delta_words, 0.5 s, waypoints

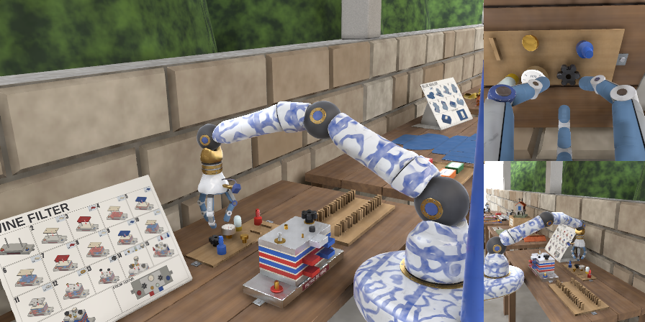R -106 541 1268, 0 100 1, -94 0 -34, 47, tips 0 -31 147, 27 16 147, -27 16 146. Base. Camera 630, -1 28 96, 100 5 0

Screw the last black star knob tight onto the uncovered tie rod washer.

R left 1 down 57 tipaway 0 close 1i500500500m500500500 B500500500
